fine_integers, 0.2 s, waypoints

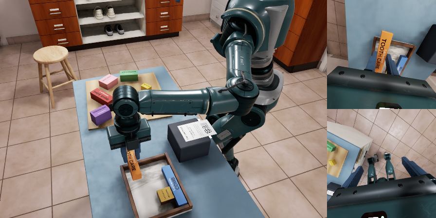R 404 -102 1165, 0 0 -100, 0 -100 0, 110. L 182 712 961, 0 0 -100, -67 -74 0, 25. Base. Camera -123 1100 1560, 35 -67 -65, -88 -47 1
40411,-10212,116498,-31411,24,-8,11000,18197,71246,96071,29280,-11294,57,2545,0,0,0

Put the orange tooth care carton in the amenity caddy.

40407,-10216,116530,-31414,20,-5,11000,16372,74228,94471,29371,-11220,-16,1971,7,5,-2
